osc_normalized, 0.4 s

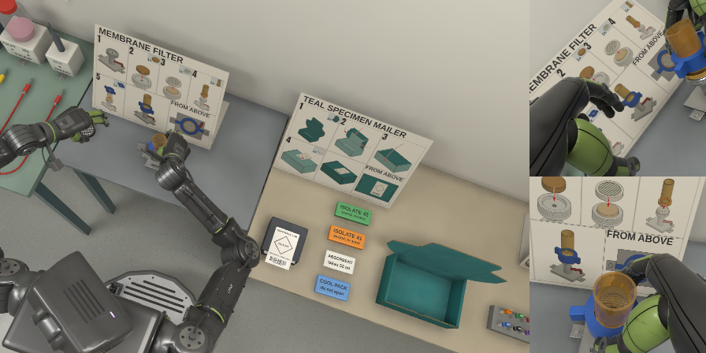R 551 72 125, 9 51 -86, 98 -20 -2, 62, tips 15 5 125, 24 82 126, 6 82 126, -10 42 56, -22 42 51. L 516 265 158, 31 -19 -93, -80 47 -37, 59, tips 15 -10 125, 24 -84 126, 7 -84 125, -10 -40 66, -21 -39 59. Base. Camera 89 -236 1453, 34 -1 -94, 31 -94 13

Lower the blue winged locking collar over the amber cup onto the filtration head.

[0.001, -0.001, -0.140, 0.000, 0.000, 0.000, 0.02, 0.000, 0.000, 0.000, 0.000, 0.000, 0.000, 0.000, 0.000, 0.000, 0.000, 0.000, 0.000, 0.000, 0.000, 0.000, 0.000, 0.000, 0.000, 0.000, 0.000, 0.000, -0.23, 0.000, 0.000, 0.000, 0.000, 0.000, 0.000, 0.000, 0.000, 0.000, 0.000, 0.000, 0.000, 0.000, 0.000, 0.000, 0.000, 0.000, 0.000]
